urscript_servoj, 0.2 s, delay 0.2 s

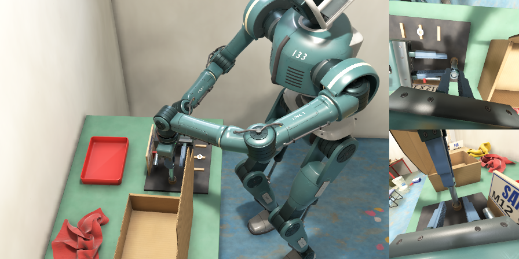R joints 17 27 -37 94 -107 30 -45, 511 -36 65, 54 77 -34, 82 -57 0, 40. L joints 81 4 -91 61 -96 84 -163, 533 -8 115, -1 -1 -100, 65 76 -1, 18. Torso joints 432. Base. Camera 919 1006 1413, -29 -62 -73, -89 45 -2
servoj([0.2909, 0.4683, -0.6373, 1.6487, -1.8695, 0.5264, -0.7816]) # right
rq_move(162) # right
servoj([1.4122, 0.0763, -1.5924, 1.0642, -1.6833, 1.4656, -2.8498]) # left
rq_move(212) # left
set_torso([0.432])
set_base([0.000, 0.000, 0.0000])

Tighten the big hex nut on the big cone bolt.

servoj([1.4104, 0.0825, -1.5883, 1.0694, -1.6809, 1.4568, -2.8719]) # left
rq_move(187) # left
